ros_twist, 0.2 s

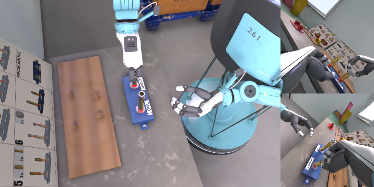R 462 -221 99, 0 -1 -100, 61 79 0, 9, tips 15 34 124, 24 58 125, 6 57 125. L 400 -86 62, 43 -90 0, -90 -43 0, 31, tips 15 -24 125, 21 -70 125, 4 -70 125. Base. Camera 722 67 720, -32 -32 -89, -74 68 3

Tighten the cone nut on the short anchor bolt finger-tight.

right_twist: {linear: {x: -0.003, y: 0.001, z: -0.001}, angular: {x: 0.00, y: 0.00, z: -1.31}}
right_gripper: {position: 0.000}
right_thumb: {thumb_x: 0.005, thumb_y: 0.005, thumb_z: -0.001}
right_index: {index_x: 0.000, index_y: 0.000, index_z: 0.000}
right_middle: {middle_x: 0.000, middle_y: 0.000, middle_z: 0.000}
left_twist: {linear: {x: 0.000, y: 0.000, z: 0.000}, angular: {x: 0.00, y: 0.00, z: 0.00}}
left_gripper: {position: 0.030}
left_thumb: {thumb_x: 0.000, thumb_y: 0.000, thumb_z: 0.000}
left_index: {index_x: 0.000, index_y: 0.000, index_z: 0.000}
left_middle: {middle_x: 0.000, middle_y: 0.000, middle_z: 0.000}
cmd_vel: {linear: {x: 0.000, y: 0.000}, angular: {z: 0.00}}
